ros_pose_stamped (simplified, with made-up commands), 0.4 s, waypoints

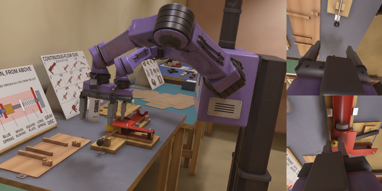R 429 -93 78, 0 0 -100, -100 4 0, 24. L 460 210 145, 0 -1 -100, -98 19 0, 87. Base. Camera 228 1367 492, 7 -98 -21, -99 -10 12
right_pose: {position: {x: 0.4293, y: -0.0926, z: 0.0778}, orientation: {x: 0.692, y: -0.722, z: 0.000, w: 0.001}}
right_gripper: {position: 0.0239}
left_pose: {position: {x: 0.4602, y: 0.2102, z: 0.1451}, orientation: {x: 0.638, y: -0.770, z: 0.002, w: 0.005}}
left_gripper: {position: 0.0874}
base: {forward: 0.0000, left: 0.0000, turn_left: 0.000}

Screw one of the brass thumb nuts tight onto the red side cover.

right_pose: {position: {x: 0.4294, y: -0.0926, z: 0.0777}, orientation: {x: 0.405, y: -0.914, z: -0.001, w: 0.001}}
right_gripper: {position: 0.0187}
left_pose: {position: {x: 0.4606, y: 0.2100, z: 0.1449}, orientation: {x: 0.638, y: -0.770, z: 0.002, w: 0.005}}
base: {forward: 0.0001, left: 0.0000, turn_left: 0.000}
